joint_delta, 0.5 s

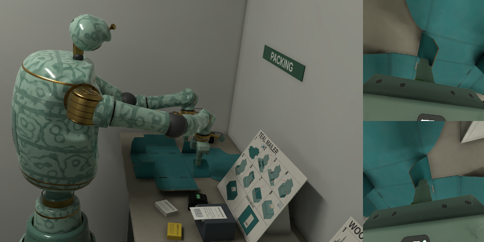R joints 85 6 -94 54 111 -84 81, 583 -17 68, 4 14 -99, -13 -98 -15, 0. L joints 60 13 -27 56 82 -126 54, 603 210 69, -2 -14 -99, -11 -98 14, 0. Torso joints 327. Base. Camera -111 -1577 869, 34 88 -34, 94 -32 10

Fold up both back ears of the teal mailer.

R451395501351448554443500 L480459470460430597465500 B500500500
